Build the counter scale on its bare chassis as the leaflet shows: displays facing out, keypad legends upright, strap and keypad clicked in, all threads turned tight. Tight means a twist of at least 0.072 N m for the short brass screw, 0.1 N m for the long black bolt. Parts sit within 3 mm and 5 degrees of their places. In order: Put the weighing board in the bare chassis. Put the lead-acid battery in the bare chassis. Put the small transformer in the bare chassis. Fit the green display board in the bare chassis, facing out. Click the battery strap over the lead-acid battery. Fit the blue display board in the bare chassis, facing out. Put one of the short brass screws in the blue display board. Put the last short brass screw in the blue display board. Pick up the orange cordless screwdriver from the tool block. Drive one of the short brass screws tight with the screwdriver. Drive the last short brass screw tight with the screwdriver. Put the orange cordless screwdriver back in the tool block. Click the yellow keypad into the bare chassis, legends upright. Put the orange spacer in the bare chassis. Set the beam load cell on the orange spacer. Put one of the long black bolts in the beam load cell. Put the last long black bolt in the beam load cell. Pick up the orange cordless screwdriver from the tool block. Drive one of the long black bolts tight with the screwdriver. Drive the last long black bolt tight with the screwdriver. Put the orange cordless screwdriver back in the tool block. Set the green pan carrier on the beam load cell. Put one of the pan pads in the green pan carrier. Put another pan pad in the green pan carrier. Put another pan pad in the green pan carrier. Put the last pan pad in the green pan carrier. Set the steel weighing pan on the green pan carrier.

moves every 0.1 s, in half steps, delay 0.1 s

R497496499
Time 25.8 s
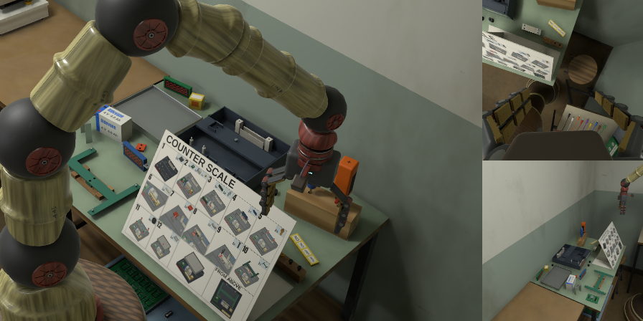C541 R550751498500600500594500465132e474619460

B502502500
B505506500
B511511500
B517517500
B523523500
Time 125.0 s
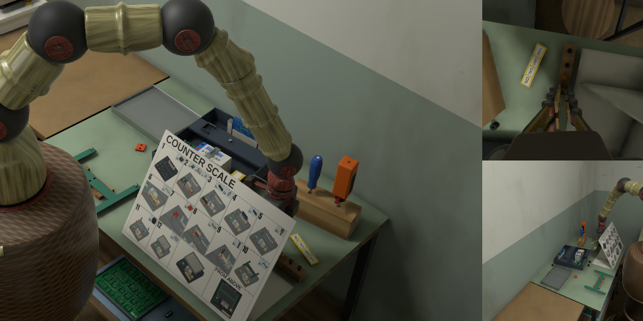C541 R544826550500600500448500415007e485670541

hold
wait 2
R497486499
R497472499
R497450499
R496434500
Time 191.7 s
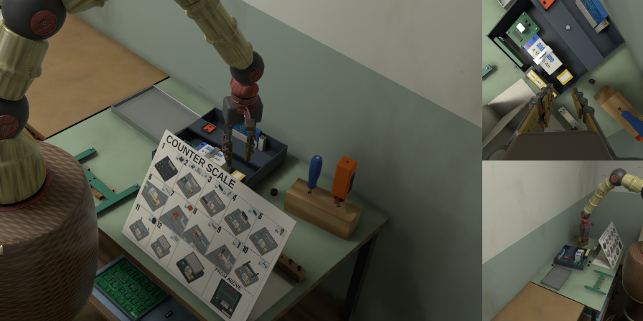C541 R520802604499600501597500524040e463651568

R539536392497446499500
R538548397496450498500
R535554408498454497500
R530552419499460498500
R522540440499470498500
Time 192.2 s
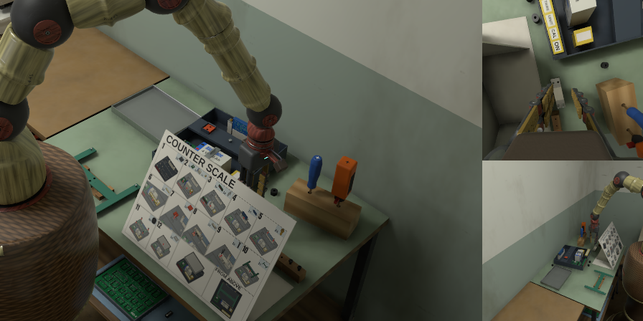C541 R532814574499600501573500569040e474657555

R512526462499482498500
R504510484499490498500
hold
R497496499499500498500
hold
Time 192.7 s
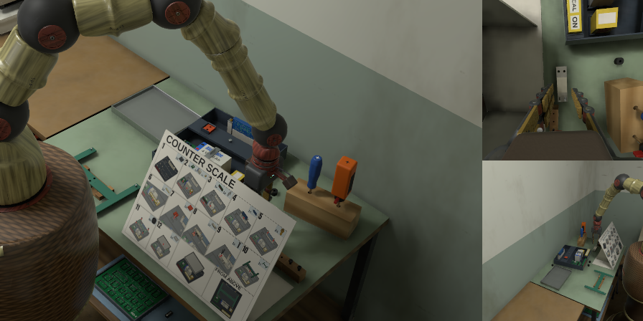C541 R534819567500600500563500577040e478662551

hold
R499504498
R497512499
R495524499
R495532499
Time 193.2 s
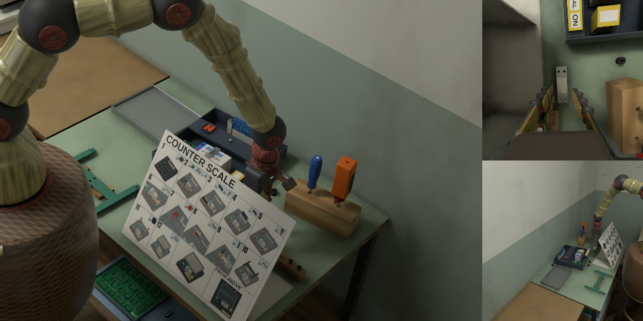C541 R534821567500600500564500577040e479663551

R495536499
R497532499
R497530499
R496526498
R495518499
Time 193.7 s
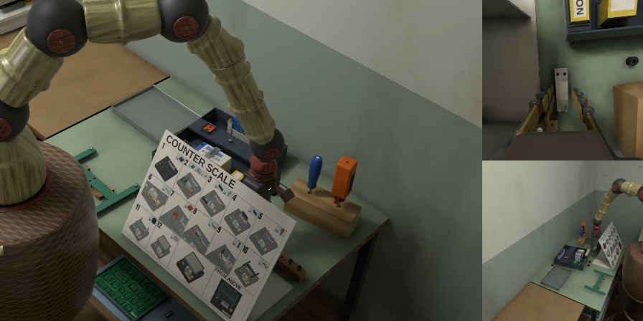C541 R534830567500600500564500577040e482670552

R497508499
R499502498
hold
hold
R497496499500502500479
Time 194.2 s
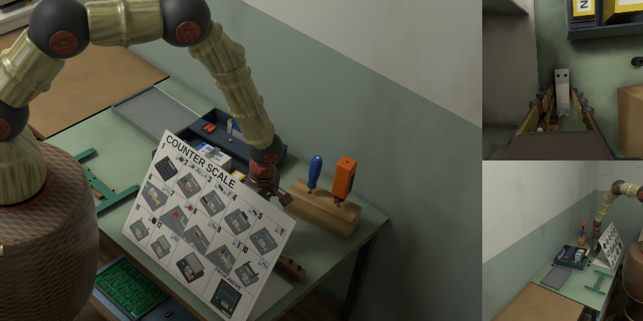C541 R534833567500600500564500577040e483672552

hold
hold
hold
hold
hold
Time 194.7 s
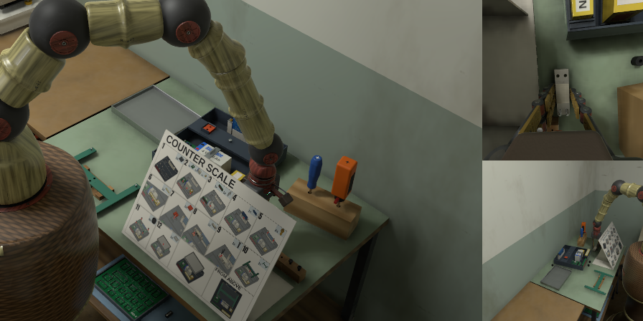C541 R534833567500600500564500576029e483672552

hold
hold
hold
hold
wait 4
R497486499
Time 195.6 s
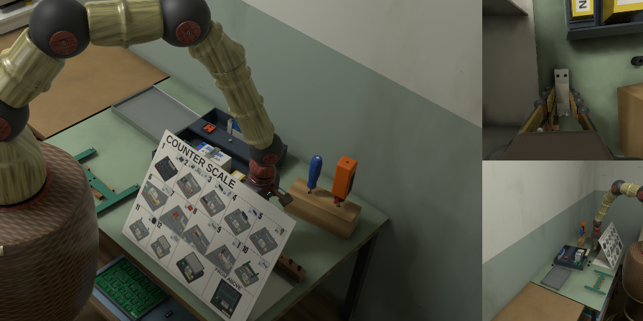C541 R534833567500600500564500576027e483672552

R497472502
R495448510
R490430522
R481416546500498500500
R474414569
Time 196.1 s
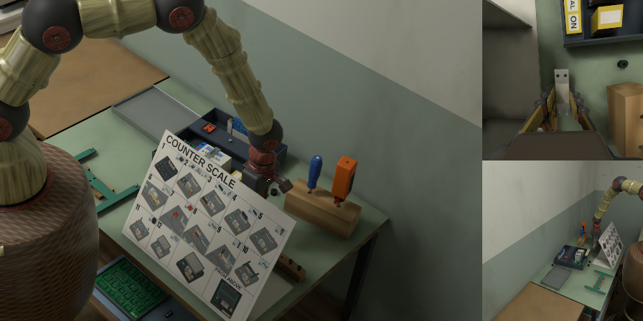C541 R533822571500600500564500577027e480665553

R470420589
R467430600501498502500
R465444608
R464456613501498502500
R461466620501498502500
